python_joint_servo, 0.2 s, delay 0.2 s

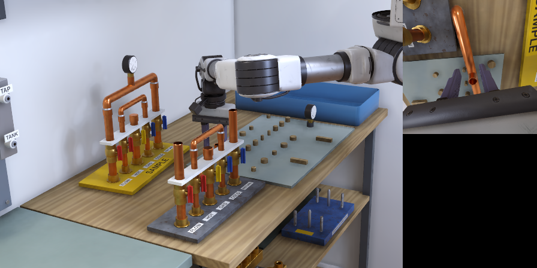R joints -56 92 101 106 91 79 32, 723 34 80, 0 0 -100, 99 14 0, 38. Torso joints 682. Base. Camera -157 1541 756, 49 -80 -34, -86 -51 -4
arm.servo_j([-0.985, 1.611, 1.756, 1.858, 1.588, 1.385, 0.561])
arm.gripper.move(0.038)
torso.move(0.682)
base.move(0.000, 0.000, 0.000)

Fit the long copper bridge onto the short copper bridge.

arm.servo_j([-0.971, 1.561, 1.820, 1.835, 1.651, 1.335, 0.557])
